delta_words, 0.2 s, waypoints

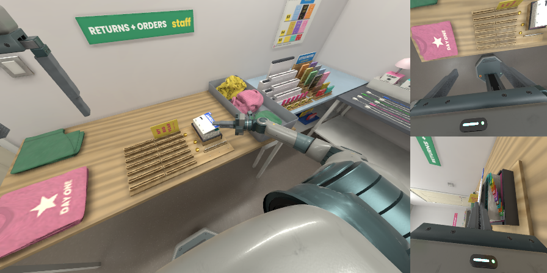R 55 547 579, -97 15 20, 16 99 2, 2. L -326 184 210, 0 100 0, 89 0 46, 128. Base. Camera 1464, 0 75 66, 100 0 0

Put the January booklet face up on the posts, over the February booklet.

R tipaway 0 open 10 L left 1 tipaway 0 B500500500
